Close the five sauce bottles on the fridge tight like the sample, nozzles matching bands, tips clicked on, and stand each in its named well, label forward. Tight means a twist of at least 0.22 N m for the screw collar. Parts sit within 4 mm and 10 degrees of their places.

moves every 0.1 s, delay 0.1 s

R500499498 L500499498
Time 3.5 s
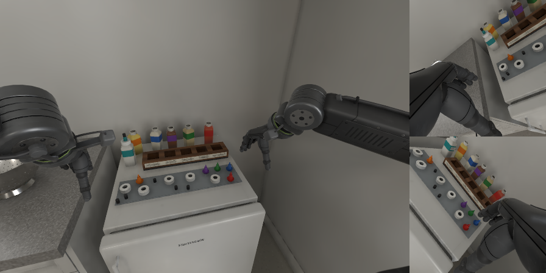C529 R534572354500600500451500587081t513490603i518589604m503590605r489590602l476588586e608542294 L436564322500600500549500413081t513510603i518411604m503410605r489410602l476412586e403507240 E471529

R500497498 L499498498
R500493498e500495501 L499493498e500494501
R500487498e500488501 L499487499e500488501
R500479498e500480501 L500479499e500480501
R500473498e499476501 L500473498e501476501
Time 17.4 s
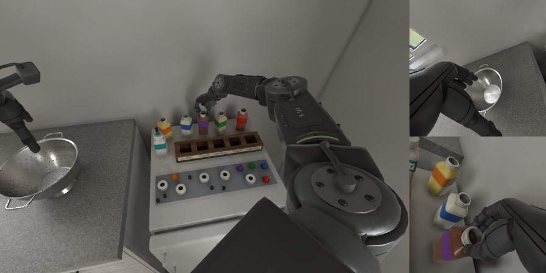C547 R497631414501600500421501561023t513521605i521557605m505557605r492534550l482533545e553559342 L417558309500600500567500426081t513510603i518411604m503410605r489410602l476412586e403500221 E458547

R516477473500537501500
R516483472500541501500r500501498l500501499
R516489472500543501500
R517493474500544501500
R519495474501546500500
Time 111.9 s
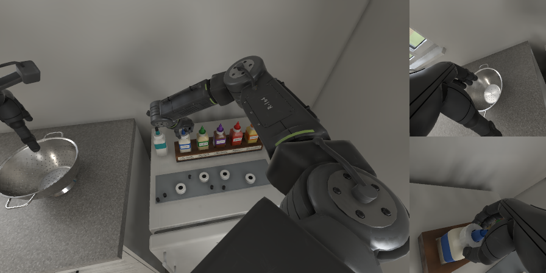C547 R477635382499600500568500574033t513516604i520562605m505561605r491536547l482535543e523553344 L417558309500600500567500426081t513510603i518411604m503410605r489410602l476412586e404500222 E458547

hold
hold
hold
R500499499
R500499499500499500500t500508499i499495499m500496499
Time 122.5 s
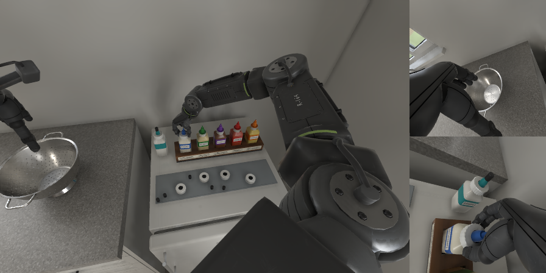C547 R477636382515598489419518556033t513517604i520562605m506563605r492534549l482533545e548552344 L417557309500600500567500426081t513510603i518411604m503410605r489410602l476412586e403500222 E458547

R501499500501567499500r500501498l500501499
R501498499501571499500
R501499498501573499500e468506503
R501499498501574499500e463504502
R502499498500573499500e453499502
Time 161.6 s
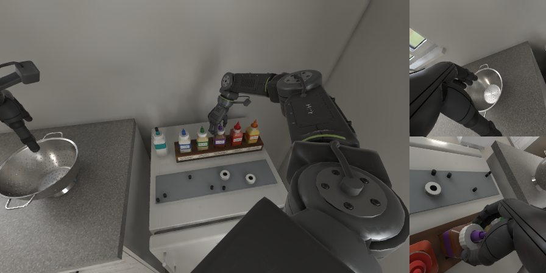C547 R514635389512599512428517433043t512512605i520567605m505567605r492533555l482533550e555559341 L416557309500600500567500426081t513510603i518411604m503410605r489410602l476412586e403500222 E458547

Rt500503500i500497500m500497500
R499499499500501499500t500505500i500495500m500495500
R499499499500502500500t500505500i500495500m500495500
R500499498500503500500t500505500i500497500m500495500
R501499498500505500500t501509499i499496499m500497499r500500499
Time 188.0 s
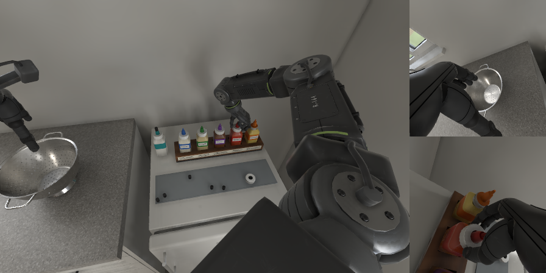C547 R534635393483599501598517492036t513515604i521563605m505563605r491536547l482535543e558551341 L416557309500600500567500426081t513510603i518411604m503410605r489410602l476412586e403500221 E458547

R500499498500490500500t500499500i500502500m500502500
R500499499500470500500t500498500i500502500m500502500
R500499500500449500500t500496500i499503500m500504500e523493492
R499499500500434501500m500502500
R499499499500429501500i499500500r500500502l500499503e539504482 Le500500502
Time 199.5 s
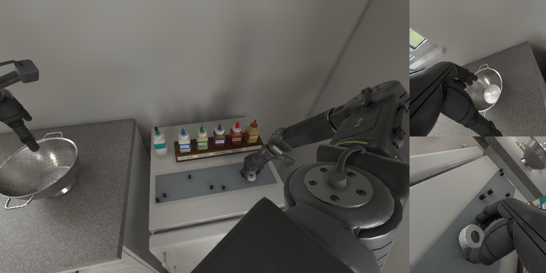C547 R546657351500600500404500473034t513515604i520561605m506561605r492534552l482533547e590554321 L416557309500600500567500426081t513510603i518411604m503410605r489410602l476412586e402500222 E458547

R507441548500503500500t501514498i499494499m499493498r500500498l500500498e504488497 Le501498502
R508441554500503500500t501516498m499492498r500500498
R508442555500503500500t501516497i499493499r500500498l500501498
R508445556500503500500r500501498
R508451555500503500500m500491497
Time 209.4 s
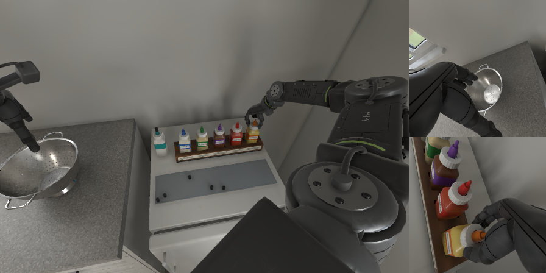C547 R553635397511598485439519577033t512517604i520562605m506563605r492533550l482533545e587553325 L416557309500600500567500426081t513510603i518411604m503410605r489410602l476412586e403500222 E458547

R501499499501563500500
R501499498501566500500
R502499498501569499500
R502499498501570499500r500501499l500501499
R502499498500570499500
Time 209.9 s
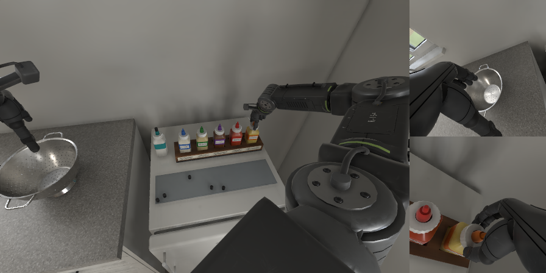C547 R552635396494598483529518594033t512517604i520562605m506563605r492534548l482534544e586553325 L416557309500600500567500426081t513510603i518411604m503410605r489410602l476412586e402500222 E458547

R502499498500570499500e473508523
R501499498499571498500
R501499497499571498500r499501499
R500500496499569499500e462504524
R499500495499567499500e456494526
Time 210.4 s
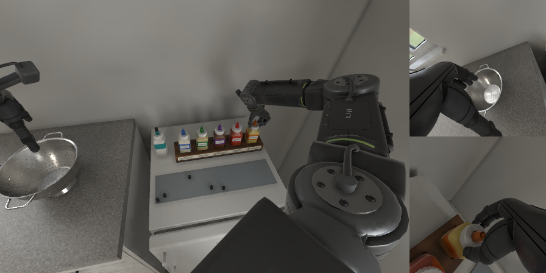C547 R553635397482598496596518522033t513516604i520562605m506562605r491536547l482535543e574556333 L416557309500600500567500426081t513510603i518411604m503410605r489410602l476412586e403500222 E458547

R500498496499557499500e458488523
R500497498500537499500e468488517
R500497499500517499500
R500498499t502522494i498489498m499489497
Rt501516496i499492499m499492498
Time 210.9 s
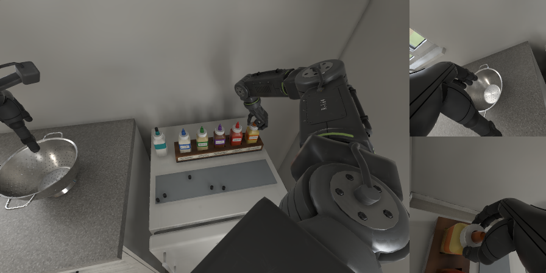C547 R553635396483598505594518471033t513516604i520562605m505562605r491536547l482535543e564552339 L416557309500600500567500426081t513510603i518411604m503410605r489410602l476412586e403500221 E458547

R500498498
Rt501510498i499495499m500495499
R500498498500498500500t500502500i500499500m500499500
R500498498500497500500t500499500i500501500m500501500
R500498498500495500500t500499500i500501500m500501500
R500499498500486500500t500499500i500502500m500502500
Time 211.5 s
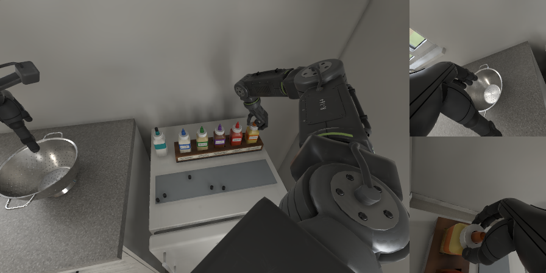C547 R553635396483599505595517472036t513514604i520563605m505563605r491536547l482535543e564552339 L416557309500600500567500426081t513510603i518411604m503410605r489410602l476412586e403500221 E458547

R500499499500466500500t500498500i500502500m500502500
R500499500500446500500t500498500i500503500m500502500
R500499500500433501500t500497500i500501500r500500501l500500501
R499499499500429501500t500499500r500499503l500499503
R499498499501428501500l501497503
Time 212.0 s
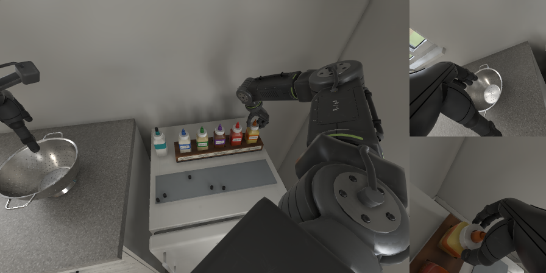C547 R553636397484598493592518535043t513511604i520566605m505566605r491536547l481535543e576551333 L416557309500600500567500426081t513510603i518411604m503410605r489410602l476412586e403500222 E458547

R498498499501428501500t500501500r500499505l500499503
R498498499501428501500l500500503
R499499499501429501500i500501500r500500503
R499499499501431501500
R500498499501433501500r500500502l501500501
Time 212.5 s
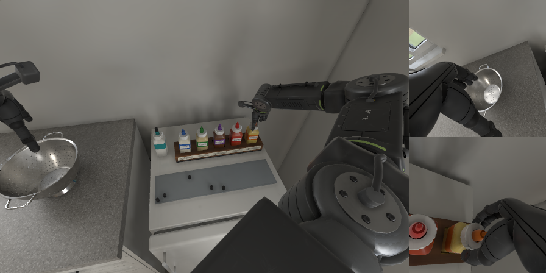C547 R552635396496598482523519595042t513512604i520566605m505567605r491534553l481533548e586552325 L416557309500600500567500426081t513510603i518411604m503410605r489410602l476412586e402500222 E458547

R499498499501436501500
R500498499501438501500m501500500
R499498499501438501500l500500501
R499498499501435501500
R499498498501432501500
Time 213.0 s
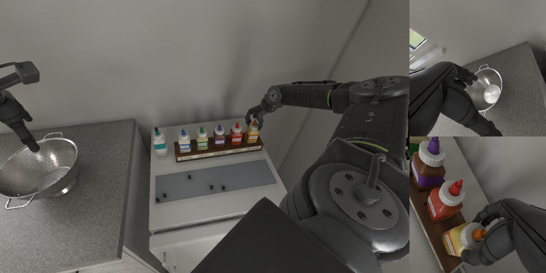C547 R553636396514598487428519567043t513512604i520567605m506567605r491534555l482533549e584553327 L416557309500600500567500426081t513510603i518411604m503410605r489410602l476412586e402500222 E458547

R499498498500429501500
R498498497500428501500i500499500
R498498497500428501500
R498498496500443501500
R499499497499466501500
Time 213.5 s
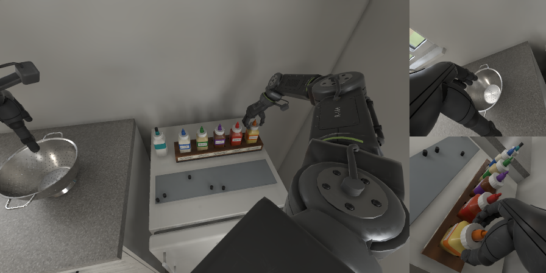C547 R553635397518598504403518481042t513512604i520567605m506567605r491534555l482533550e571557335 L416557309500600500567500426081t513510603i518411604m503410605r489410602l476412586e403500222 E458547

R500499497
R501499497500496499500l501499500
hold
hold
Rm500499500
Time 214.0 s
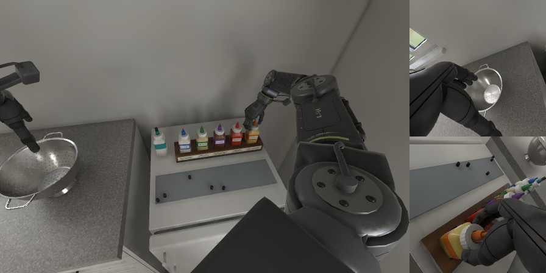C547 R553635397515599508413517453042t513512604i520567605m506567605r491534555l482533550e564560338 L416557309500600500567500426081t513510603i518411604m503410605r489410602l476412586e403500222 E458547

R499499498500501500500t500505500i500495500m500495500
R499499498500502500500m500495500
R500499498500504500500t500505500i500495500m500494500
R500498498500505500500i499498500m499497499
R500498498500510500500t501514497i499494499m499494498r500500499l500501499
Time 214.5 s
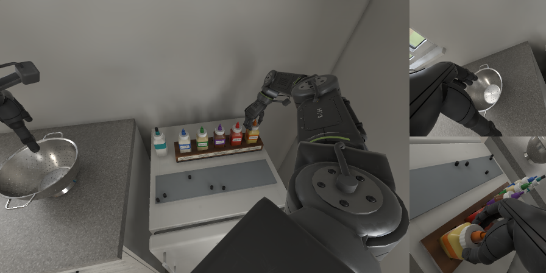C547 R553635397515599508412517456036t512514605i520563606m506563606r491534555l482532550e565560338 L416557309500600500567500426081t513510603i518411604m503410605r489410602l476412586e403500222 E458547

R500499499500518500500t502524494i499489498m499490496r500500498l500500498
R501499499500537499500t503525493i499488497m500488496
R500499499500555499500t503526493i498486497m500487496r500500498l501500498
R501499499501568500500r500500498l501501498
R501499499501572500500r500500498
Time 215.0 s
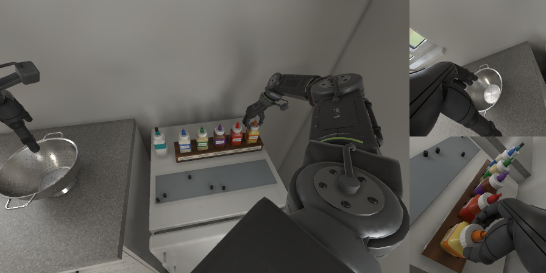C547 R553636397519598497402519511033t512517604i520562605m505562605r491534552l483533547e577556332 L416557309500600500567500426081t513510603i518411604m503410605r489410602l476412586e403500222 E458547

R501499499501570501500r500500498l500500498
R501499499501566501500
R501499499501562501500r500500498l500500498
R501499499501561500500
R501499499501562500500r500501498
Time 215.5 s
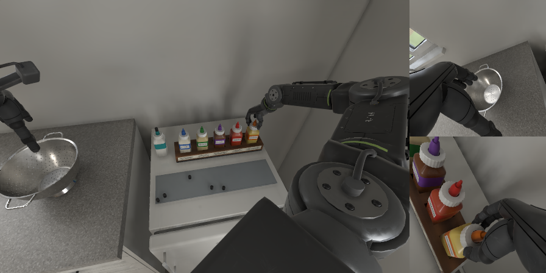C547 R553636396508598483455518588033t512517605i520563605m505563605r492534549l482533544e588553324 L416557309500600500567500426081t513510603i518411604m503410605r489410602l476412586e403500222 E458547

R501499498501566499500
R502499498501570499500
R502499498501573499500
R502499498500574499500t504525492i498485496r500501499l500501499e474501522 Le500501502
R501499498500574499500
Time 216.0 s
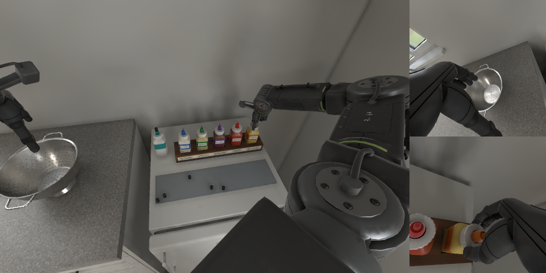C547 R553636396489598485552518583033t513517605i521563605m505562605r492535548l482534544e584553327 L416557309500600500567500426081t513510603i518411604m503410605r489410602l476412586e403500222 E458547

R501498498500574498500
R501498497499574498500
R500498496499567498500
R500498496499545499500e473503515
Rt511526492i497487497r500501499l500501500
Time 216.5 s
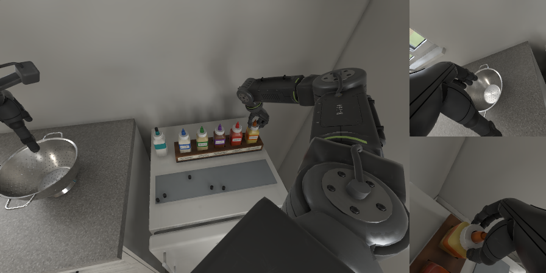C547 R553636396482598500598518502032t505517604i521561605m506563605r492536548l482534543e570555336 L416557309500600500567500426081t513510603i518411604m503410605r489410602l476412586e403500221 E458547

Rt515526492m499486496
hold
Rt517526492
Rt512517497i498492499m499491498
R500498498500497500500t502504500i499498500m500498500
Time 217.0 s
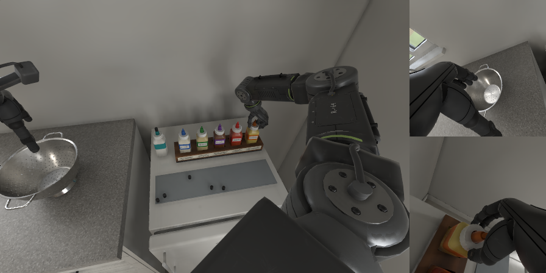C547 R553636396483599501598517497032t505517604i522561605m507563605r492537547l482535543e569554336 L416557309500600500567500426081t513510603i518411604m503410605r489410602l476412586e402500221 E458547

R500498498500494500500t499499500i500500499m500501500
R500498498500494500500t499499500i500501500m500501500
R499498498500492500500t500499500i500502500m500502500
R499495499500484497500t500498500i500502500m500502500
R499493499500474495500t500496500i500504500m500504500
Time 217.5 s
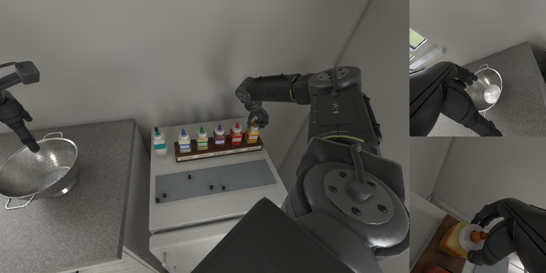C547 R553635397484599499598516509037t504515604i522564605m507566605r492537547l482535543e571554336 L416557309500600500567500426081t513510603i518411604m503410605r489410602l476412586e403500222 E458547

R499492498501468493500i500503500m500502500
R499492498502469493500t503497500i499501500m499500500r500500501l500500501
R499492498503479494500t506499500r500498505l500498504
R499490498503490494500t506500500i499500500r500499503l500499503
R499487498503498494500t505501500i499500500r500498505l501498504
